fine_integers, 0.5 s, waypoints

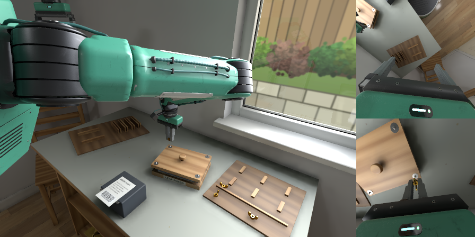R 558 -420 108, 0 0 -100, 58 82 0, 13. L 606 19 541, 0 0 -100, 0 100 0, 110. Base. Camera -251 -444 614, 90 -1 -45, -1 -100 1
55806,-42001,10790,9552,29928,-9,1273,60577,1865,54085,13,-31398,-38,11000,0,0,0

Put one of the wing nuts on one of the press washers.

55720,-42066,9050,9591,29920,-12,45,60623,1888,54065,13,-31393,-14,11000,-1,3,-2
